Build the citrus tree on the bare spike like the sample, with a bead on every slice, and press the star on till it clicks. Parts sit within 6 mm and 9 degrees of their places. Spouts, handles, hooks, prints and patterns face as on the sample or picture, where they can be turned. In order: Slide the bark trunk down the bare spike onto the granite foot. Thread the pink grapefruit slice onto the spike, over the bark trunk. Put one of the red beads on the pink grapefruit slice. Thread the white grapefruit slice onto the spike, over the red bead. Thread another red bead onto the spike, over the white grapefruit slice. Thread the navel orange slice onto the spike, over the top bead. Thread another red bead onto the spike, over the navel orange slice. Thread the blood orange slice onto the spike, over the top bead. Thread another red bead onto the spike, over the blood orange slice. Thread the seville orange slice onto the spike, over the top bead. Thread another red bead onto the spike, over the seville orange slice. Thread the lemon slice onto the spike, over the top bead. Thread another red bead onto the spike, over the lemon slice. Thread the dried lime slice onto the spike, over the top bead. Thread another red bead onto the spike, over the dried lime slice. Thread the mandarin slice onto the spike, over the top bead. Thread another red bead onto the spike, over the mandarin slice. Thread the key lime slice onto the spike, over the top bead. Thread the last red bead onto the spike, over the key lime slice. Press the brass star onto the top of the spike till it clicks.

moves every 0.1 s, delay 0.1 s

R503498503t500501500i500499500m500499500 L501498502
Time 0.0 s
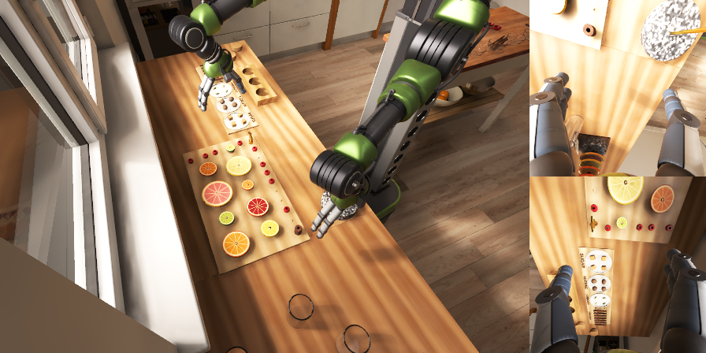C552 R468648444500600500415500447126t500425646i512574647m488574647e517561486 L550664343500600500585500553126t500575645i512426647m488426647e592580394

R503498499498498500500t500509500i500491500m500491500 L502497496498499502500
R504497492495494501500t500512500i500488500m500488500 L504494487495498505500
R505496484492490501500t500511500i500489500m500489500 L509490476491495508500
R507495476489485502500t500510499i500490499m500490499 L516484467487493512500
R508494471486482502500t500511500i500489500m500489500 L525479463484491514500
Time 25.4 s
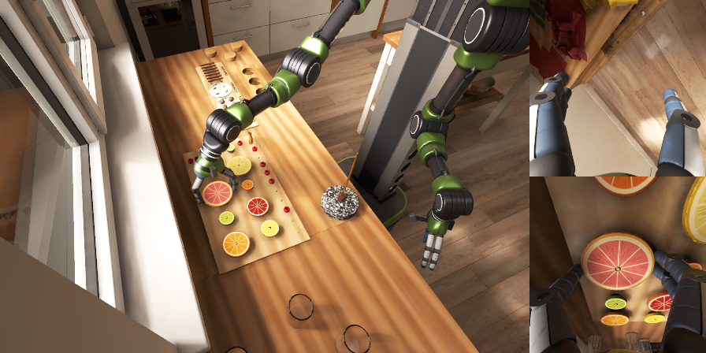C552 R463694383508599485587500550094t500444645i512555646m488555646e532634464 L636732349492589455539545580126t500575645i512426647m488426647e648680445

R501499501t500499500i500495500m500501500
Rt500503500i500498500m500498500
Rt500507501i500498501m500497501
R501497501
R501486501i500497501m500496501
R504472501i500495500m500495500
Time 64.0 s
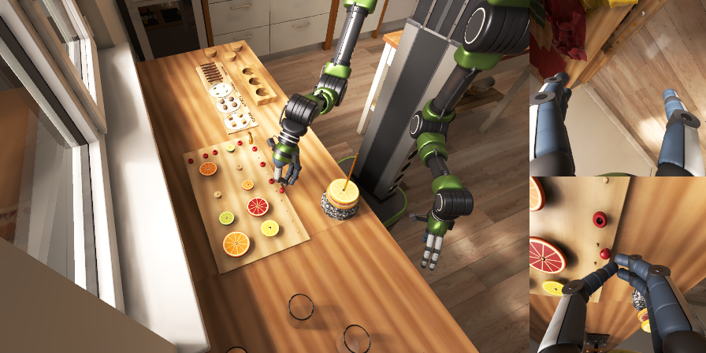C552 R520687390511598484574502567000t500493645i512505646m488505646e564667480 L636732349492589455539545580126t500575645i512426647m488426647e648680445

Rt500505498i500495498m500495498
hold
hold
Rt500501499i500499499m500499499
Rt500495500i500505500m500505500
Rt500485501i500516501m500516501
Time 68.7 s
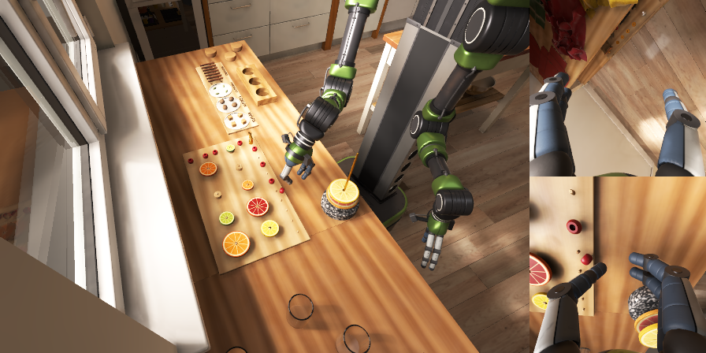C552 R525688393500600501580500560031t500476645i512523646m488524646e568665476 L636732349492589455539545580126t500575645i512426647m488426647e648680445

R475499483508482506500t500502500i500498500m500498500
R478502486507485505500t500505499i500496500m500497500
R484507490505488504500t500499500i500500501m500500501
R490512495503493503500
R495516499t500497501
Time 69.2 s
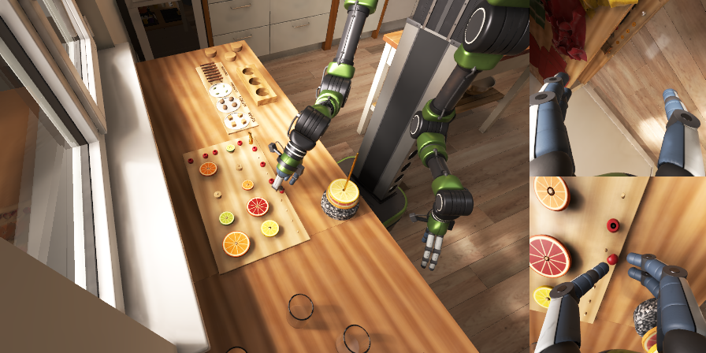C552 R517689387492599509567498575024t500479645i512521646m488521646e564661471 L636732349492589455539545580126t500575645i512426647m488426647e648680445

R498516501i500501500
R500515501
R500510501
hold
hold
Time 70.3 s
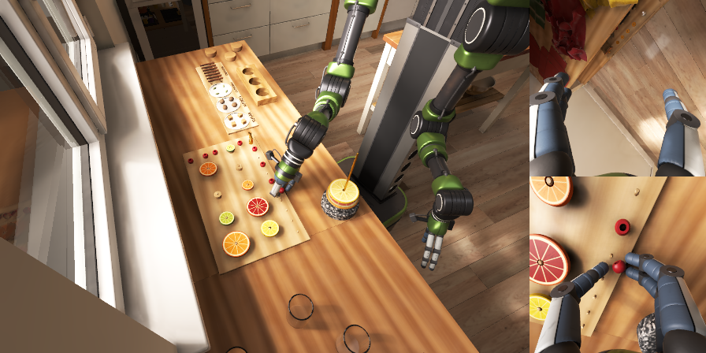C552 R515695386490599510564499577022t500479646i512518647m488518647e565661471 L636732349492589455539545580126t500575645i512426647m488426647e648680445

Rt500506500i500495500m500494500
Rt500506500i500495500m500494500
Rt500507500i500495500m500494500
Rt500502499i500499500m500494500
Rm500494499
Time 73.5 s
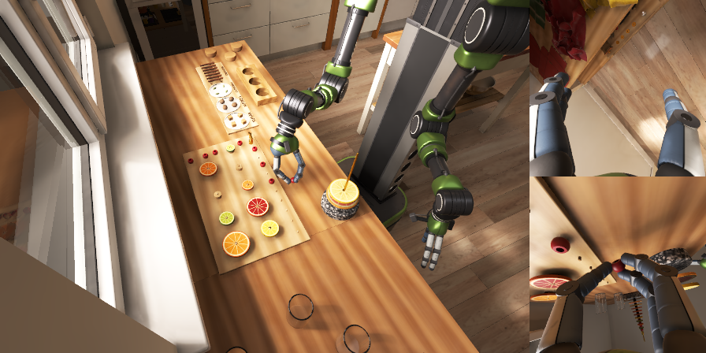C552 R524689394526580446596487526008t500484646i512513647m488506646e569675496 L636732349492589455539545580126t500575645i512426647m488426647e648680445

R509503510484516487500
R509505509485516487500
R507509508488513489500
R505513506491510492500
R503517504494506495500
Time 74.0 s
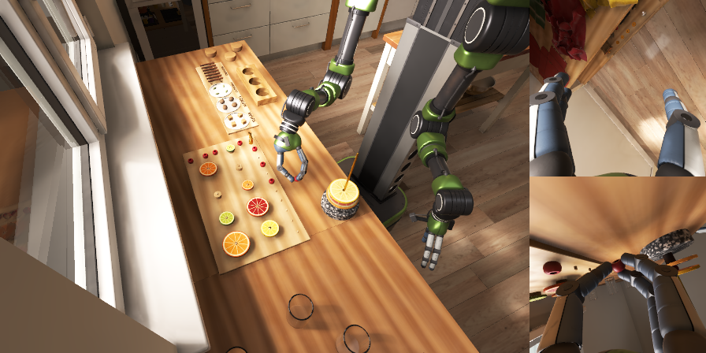C552 R528691397524562425596473508008t500484646i512513647m488506646e577679509 L636732349492589455539545580126t500575645i512426647m488426647e648680445

R502518502
R501514501
hold
hold
hold
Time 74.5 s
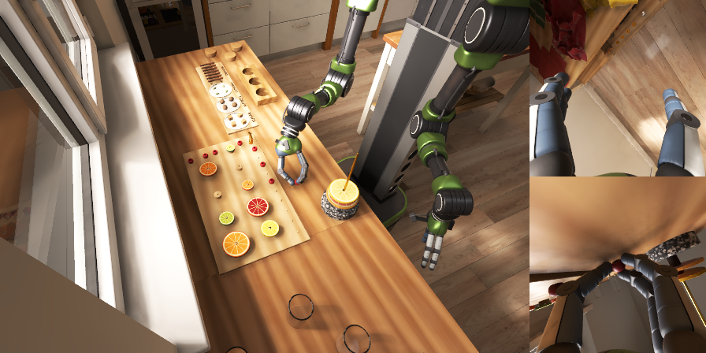C552 R528696397523558422595470506008t500484646i512513647m488506646e578680511 L636732349492589455539545580126t500575645i512426647m488426647e648680445

hold
R501502501
R501503501
Rt500504499i500492497m500499499
Rt500505499i500491497m500498499
R501503501
Rt500506498i500490496m500498499
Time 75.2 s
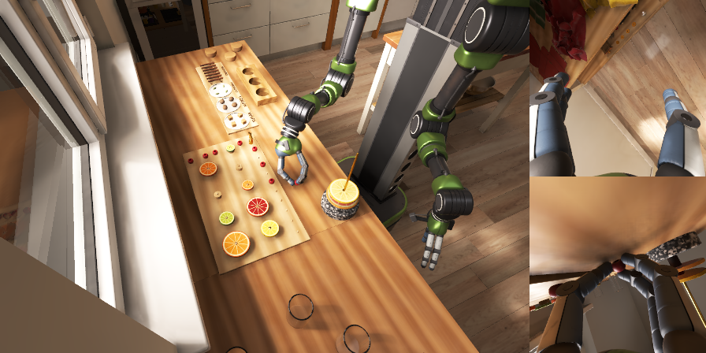C552 R528696397523558422595470506008t500485646i512513647m488506646e578680512 L636732349492589455539545580126t500575645i512426647m488426647e648680445

Ri500491497
hold
Rt500504499i500493498
Rt500501500i500498499m500499500
Rt500499500i500501500m500501500
Rt500497500i500502500m500503500
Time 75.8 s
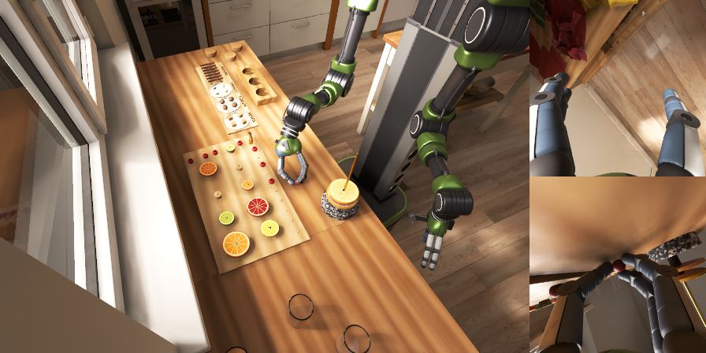C552 R528696397523558422595470506007t500485646i512514647m488506645e578680511 L636732349492589455539545580126t500575645i512426647m488426647e648680445

Rt500496500i500503500m500504500
Rt500494500i500503499m500505500
Rt500486501i500510499m500517501
Rt500483501i500509499m500515501
Rt500482501i500506500
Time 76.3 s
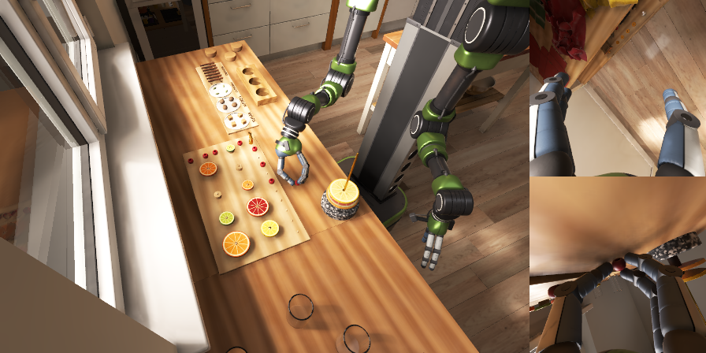C552 R528697397523558422595470506014t500484644i512519647m488512646e578680511 L636732349492589455539545580126t500575645i512426647m488426647e648680445

Rt500483501
Rt500484502
Rt500485502
Rt500486503
R499505502t500486503
Rt500486503
Rt500486503
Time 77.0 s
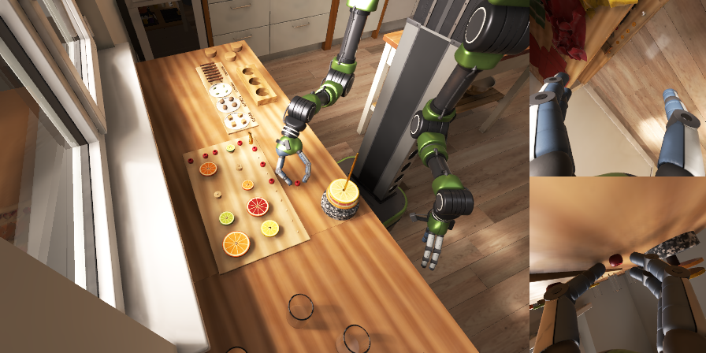C552 R528696397523558422595471506034t500473644i512525647m488524647e578680512 L637732349492589455539545580126t500575645i512426647m488426647e648680445

hold
R499504501t500485503i500501500m500502500
R499496501
R499487501502500500500t500485503
R499483500504497502500
R499483499507494504500
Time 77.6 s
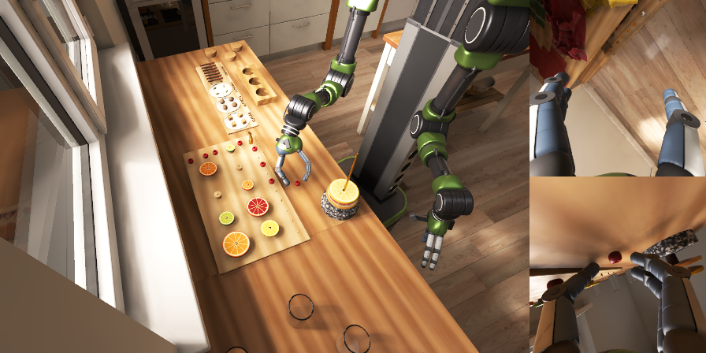C552 R528694397523559422595471506047t500462647i512526647m488526647e578680511 L636732349492589455539545580126t500575645i512426647m488426647e648680445

R500486499510490508500t500508499
R501491499513487510500t500513498
R501495499515485511500t500513498
R501497498516484512500
R501497498516484512500
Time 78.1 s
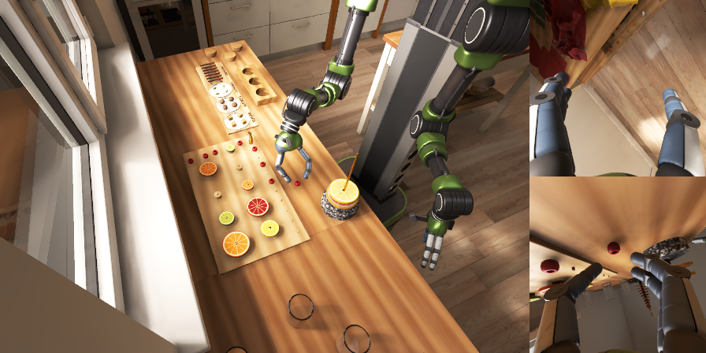C552 R528691397526572435597480516038t500470646i512526647m488526647e574678505 L636732349492589455539545580126t500575645i512426647m488426647e648680445

R501497498516484513500
R501498499516484513500t500501500
R501498499516484513500
R501498499516484513500
R501499499515485512500
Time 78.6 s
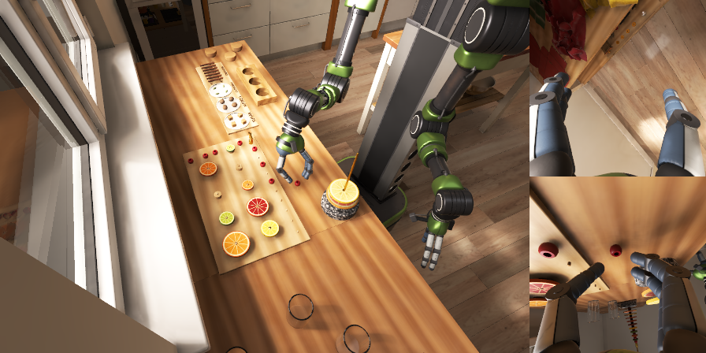C552 R528690397524588458594490533036t500472646i512526647m488526647e570675496 L636732349492589455539545580126t500575645i512426647m488426647e648680445

R501498498514486511500
R501499499512488509500
R501499499511489508500
R501499499510490508500
R501499500509490508500
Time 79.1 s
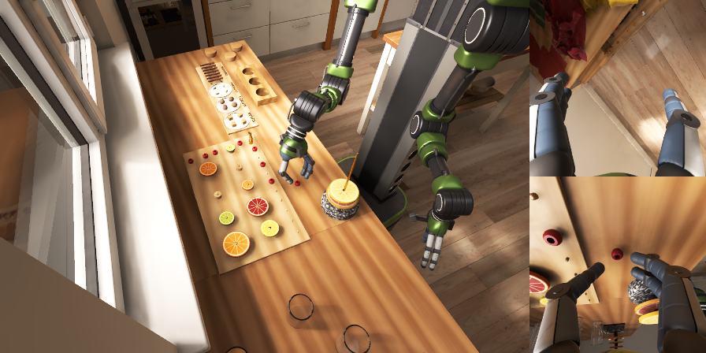C552 R528690396517596478587496548036t500473646i512526647m488526647e569672488 L636732349492589455539545580126t500575645i512426647m488426647e648680445

R501499500509491508500
R502499500509491507500
R501499499509491507500
R501499499509490507500
R501500499509491507500
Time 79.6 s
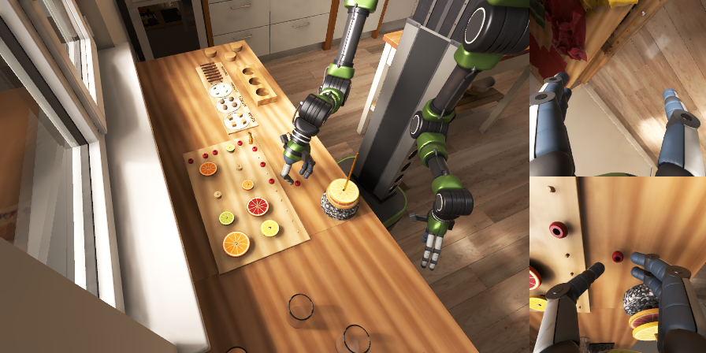C552 R528690396509599491581497558036t500473646i512526647m488526647e569670484 L636732349492589455539545580126t500575645i512426647m488426647e648680445

R501499500507493506500
R501500501
hold
hold
hold
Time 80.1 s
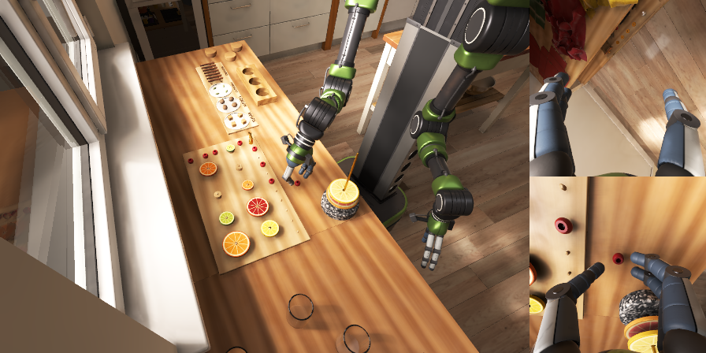C552 R528691396503600499577498564036t500473646i512526647m488526647e570669481 L636732349492589455539545580126t500575645i512426647m488426647e648680445

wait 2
R501507501t500506500i500494500m500495500
R501515501499500500500
R501519502m500495500
R501517502t500506500i500494500m500495500
R501511502t500506500i500494500m500495500
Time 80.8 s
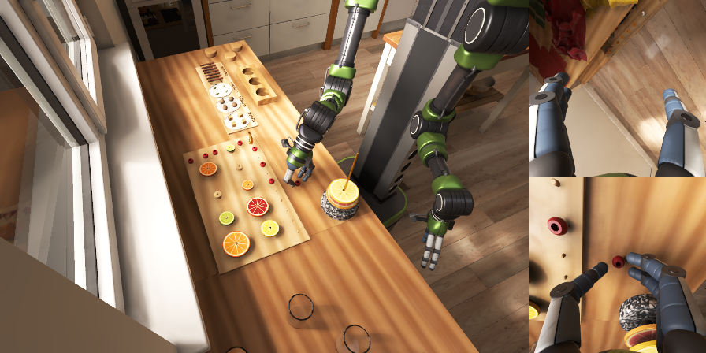C552 R529695396503600499577498564024t500479646i512520647m488521647e570670483 L636732349492589455539545580126t500575645i512426647m488426647e648680445

Ri500494500m500495500
Rt500506500i500494500m500495500
Rt500506500i500494500m500495500
Rt500506500i500494500m500495500
Rt500501500i500494500m500499500
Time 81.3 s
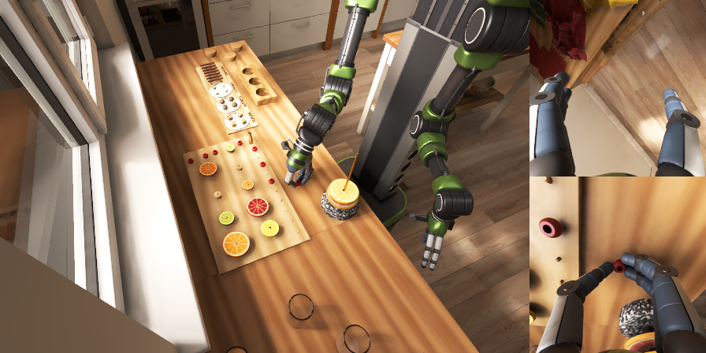C552 R529697396503600499577498564011t500486646i512513647m488515647e571670483 L636732349492589455539545580126t500575645i512426647m488426647e648680445

Rt500504498i500497498m500497499
R500498501t500507496i500495497m500495497
R500488501t500508496
R501474500i500495498m500494498
R506456497500498500500t500506498
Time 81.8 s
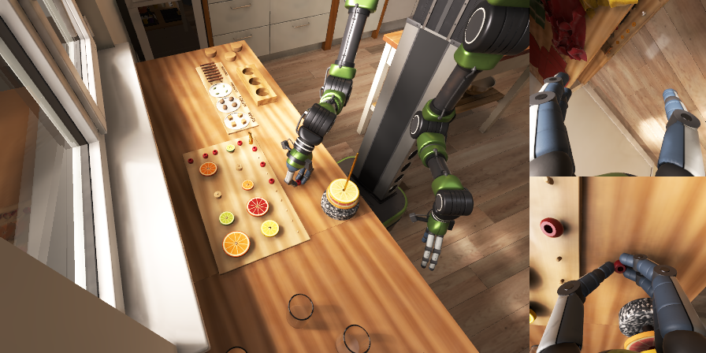C552 R529695396504600499577498564008t500488645i512511647m488515646e570670483 L636732349492589455539545580126t500575645i512426647m488426647e648680445

R512444494500497499500
R518436490499494499500
R523433487499493499500
R526432486499492499500
R528431485499491500500
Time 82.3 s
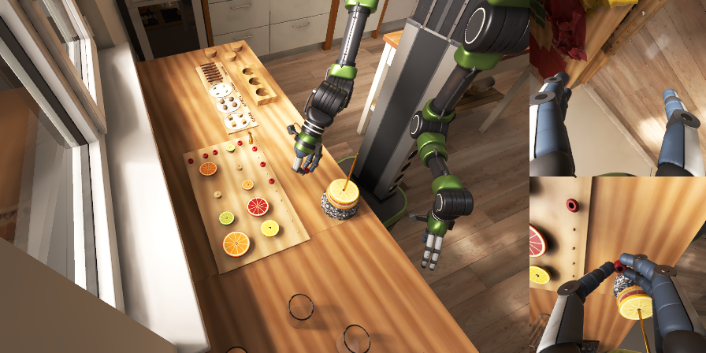C552 R534674392504600498573498568008t500487645i512511647m488514647e569665475 L636732349492589455539545580126t500575645i512426647m488426647e648680445

R528431485499491500500
R528431484499491499500
R528431484499491499500
R529433484499491499500
R530438484499492499500
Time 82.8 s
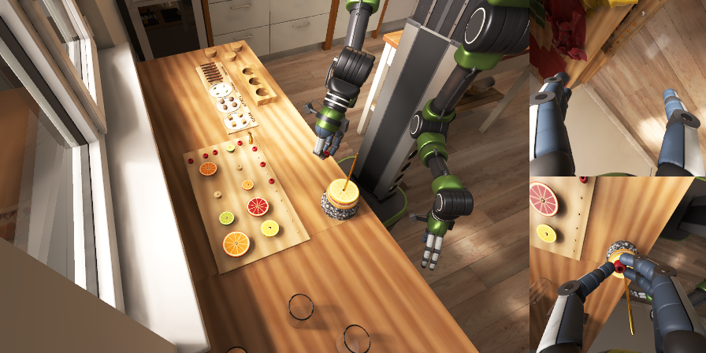C552 R546645385505600497563499577008t500487645i512511647m488514647e570651458 L636732349492589455539545580126t500575645i512426647m488426647e648680445

R532447483499493499500
R533460483499495499500
R532474483
R527486485499498500500
R521494488
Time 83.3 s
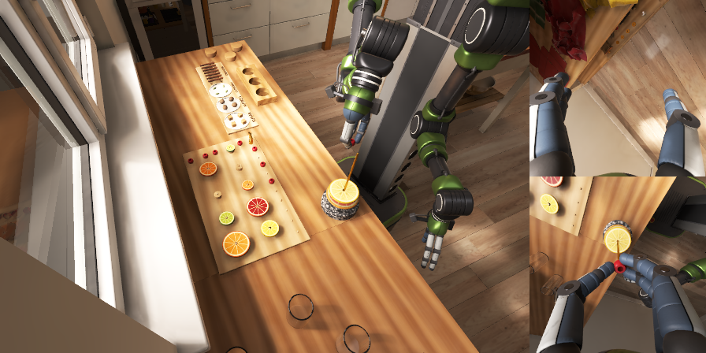C552 R558631378506600497558499581008t500487645i512511647m488514647e574641449 L636732349492589455539545580126t500575645i512426647m488426647e648680445

R513498493
hold
R503499500
hold
hold
hold
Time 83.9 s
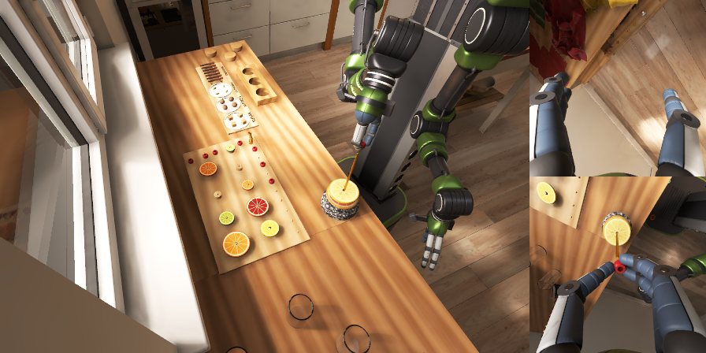C552 R561630376506600496558500582008t500487645i512511647m488514647e576640448 L636732349492589455539545580126t500575645i512426647m488426647e648680445

hold
R499506501t500505499
R498512501i500496499m500495498
R498518501t500504499
R499520501i500497499
R500524501498500497500m500496499
R500529502495500493500
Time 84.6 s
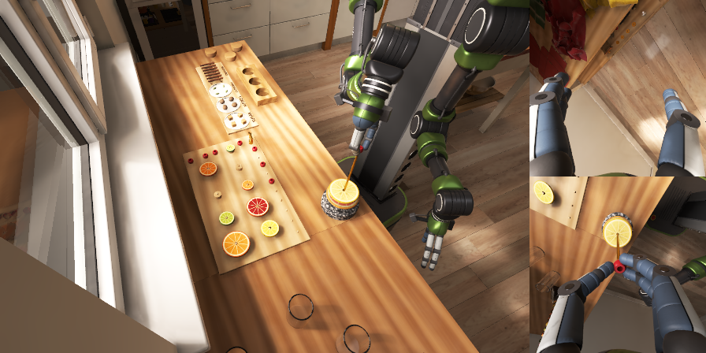C552 R560635376506600496558499582009t500487646i512511647m488514646e576643449 L636732349492589455539545580126t500575645i512426647m488426647e648680445

R499538503491500488500t500504499
R498547503488500484500
R498555503489500485500
R499559503491500488500i500498499
R500563502
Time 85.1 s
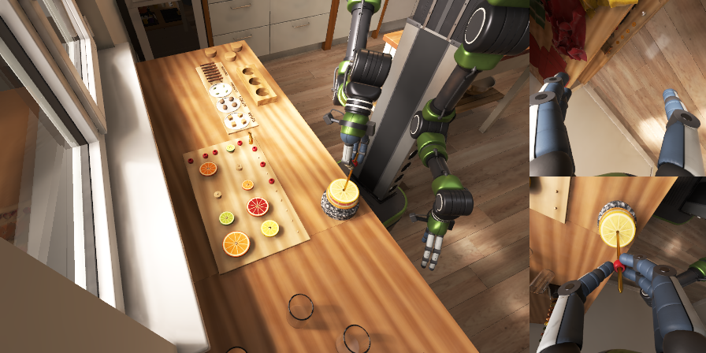C552 R560650375520597486558500582009t500487646i512511647m488514647e573654460 L636732349492589455539545580126t500575645i512426647m488426647e648680445

R501564502497500496500
R501557502
R501547502
R501530501
hold
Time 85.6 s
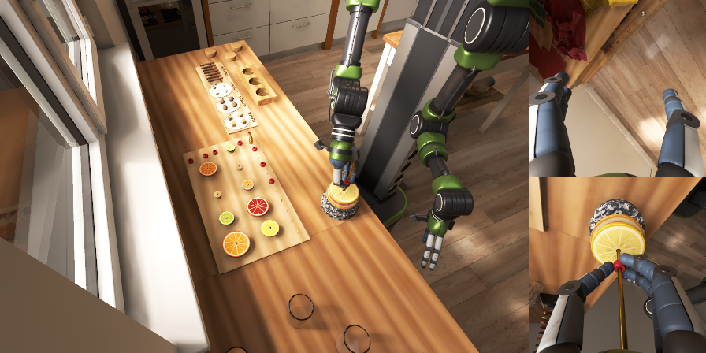C552 R560672376526595482557499582009t500487646i512511646m488514647e574664472 L636732349492589455539545580126t500575645i512426647m488426647e648680445

hold
hold
hold
R501498501t500503499i500499500m500497499
R501496502t500501500m500499500
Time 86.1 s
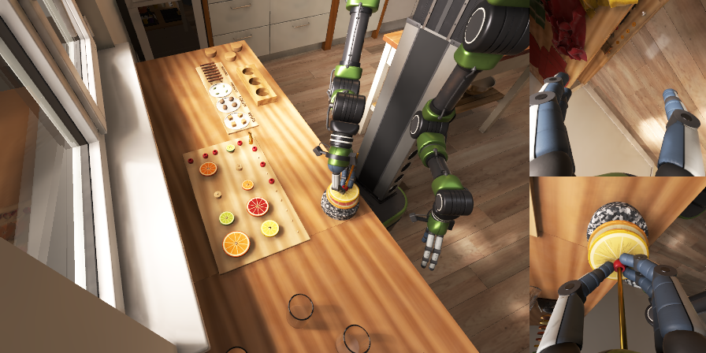C552 R560676376526595482557500582009t500487646i512511646m488514647e574665474 L636732349492589455539545580126t500575645i512426647m488426647e648680445

R497487506t500499500i500501500m500501500
R490476512t500498500i500502500m500502500
R476466519500501500500t500497500i500504500m500504500
R462461524500503500500t500496500i500505500m500504500
R448460522501506501500t500489499i500512500m500511499
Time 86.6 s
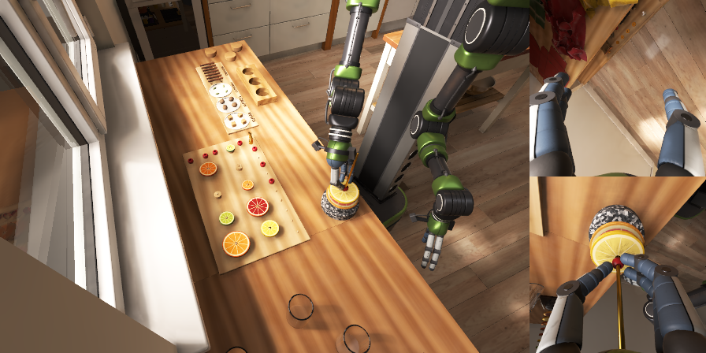C552 R558671378526595482558500582013t500484646i512513647m488516647e573664473 L637732349492589455539545580126t500575645i512426647m488426647e648680445

R440460517502508502500t500482499i500519500m500518499
R436462512503510502500t500476499i500525500m500524499
R434463509503511502500t500473500i500528500m500528500
R433463508503512502500t500473500i500528500m500528500
R433463508503512503500m500518500
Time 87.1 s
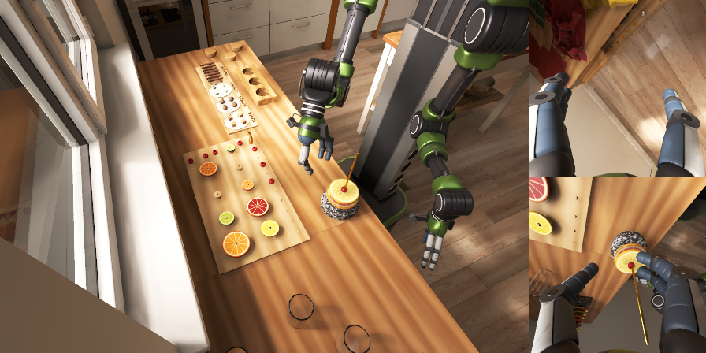C552 R536656384523596481566499575062t500460646i512538647m488540647e562658468 L636732349492589455539545580126t500575645i512426647m488426647e648680445

R433463508503513503500
R433463507503513503500
R432463507502513503500
R432463507502512503500
R432463508502512503500
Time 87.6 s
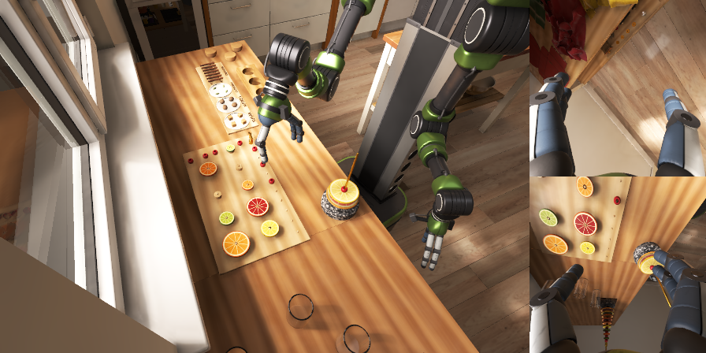C552 R507641386516597482578498562099t500441646i512557647m488558647e545643461 L636732349492589455539545580126t500575645i512426647m488426647e648680445

R433463508503512503500
R432465508503513503500
R432470508503513503500
R436490507502512503500
R442513507502510503500
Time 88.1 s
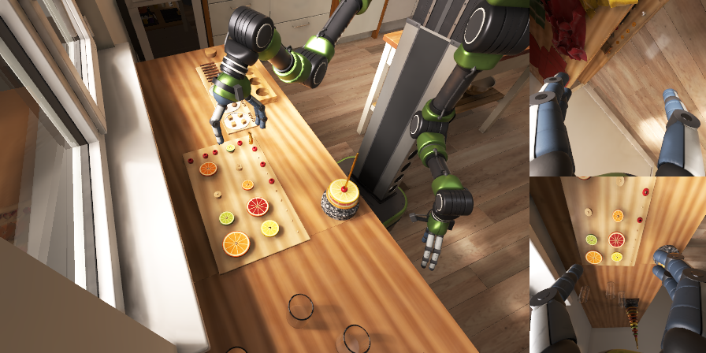C552 R483630388511598484587498550099t500441646i512557647m488558647e534629459 L636732349492589455539545580126t500575645i512426647m488426647e648680445

R456540506
R469558505
R481570504
R487574504
R489575504
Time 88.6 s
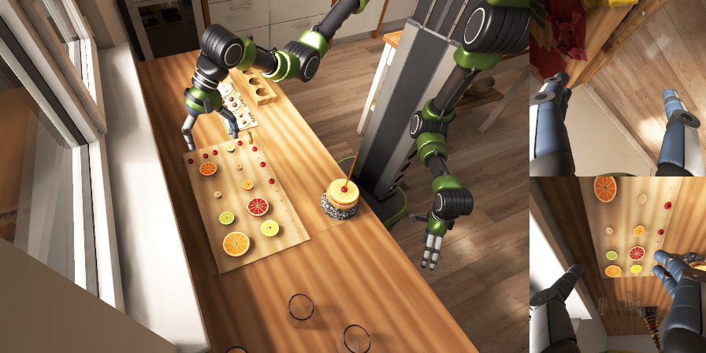C552 R466643390508599485591499542099t500441646i512557647m488558647e530628462 L636732349492589455539545580126t500575645i512426647m488426647e648680445

R490575504
R490572503
R491567503
R492558502
R493549503
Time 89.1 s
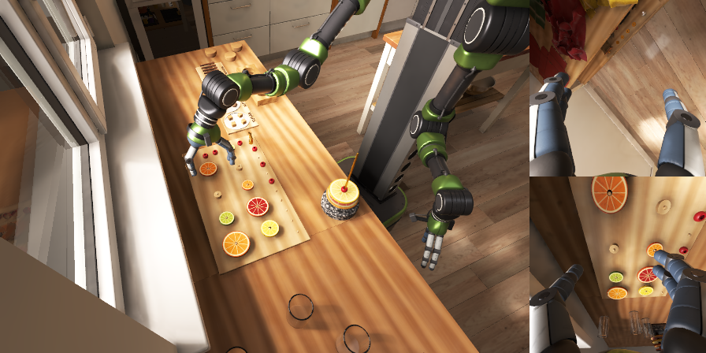C552 R462671390508599485591499542100t500441646i512557647m488558647e532637467 L636732349492589455539545580126t500575645i512426647m488426647e648680445

R495537502
R497526502
R498515502
hold
hold
